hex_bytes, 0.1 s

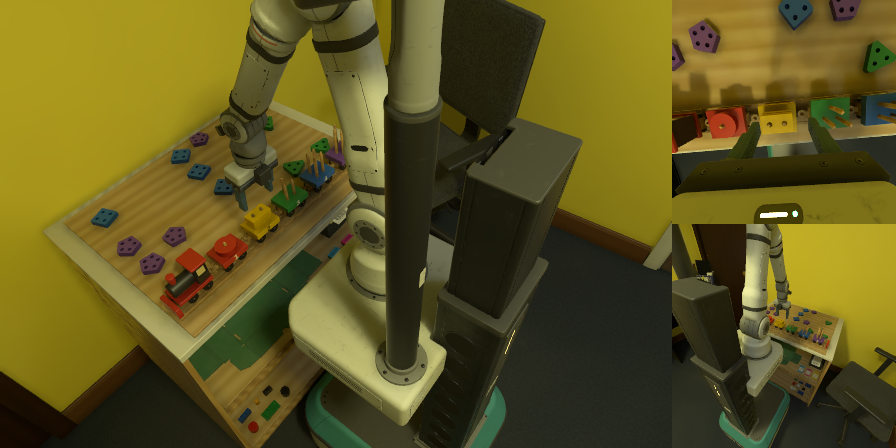R -245 727 754, -12 99 10, 65 0 76, 68. Base. Camera 1620, -6 74 67, 100 9 0

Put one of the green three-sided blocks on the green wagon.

8799028297F87C883E60C800800800
